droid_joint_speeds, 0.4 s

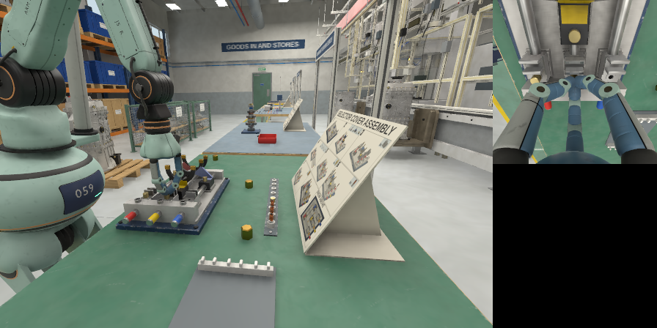R joints 6 26 131 1 17 23, 356 -37 884, 1 -1 -100, 87 -49 1, 0, tips 0 -6 147, 7 3 147, -5 2 146. Torso joints 305. Base. Camera 646 -556 1120, -14 95 -29, 99 14 -2

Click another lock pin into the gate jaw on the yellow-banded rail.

[0.00, -0.12, 0.01, -0.01, 0.11, 0.00, 0.98, 0.000, -0.048, 0.029, 0.047, 0.027, 0.042, -0.051, 0.030, 0.044, 0.000, 0.000, 0.000, 0.000]
